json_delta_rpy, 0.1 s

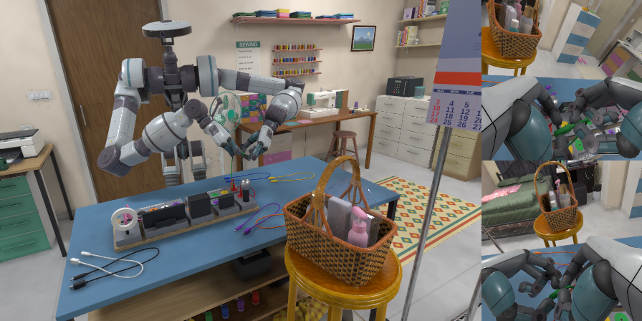R 557 260 211, -16 62 -77, 98 3 -18, 0, tips 24 49 133, 27 69 136, 9 55 81. L 555 276 192, -7 -80 -60, -97 -8 22, 8, tips 25 -37 133, 26 -78 136, 8 -54 85. Base. Camera 1617 83 576, -92 16 -35, 19 98 -4

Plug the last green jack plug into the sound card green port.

{"left": {"grip": 0.08, "middle": {"middle_x": 0.0, "middle_y": -0.2, "middle_z": 1.1}}}
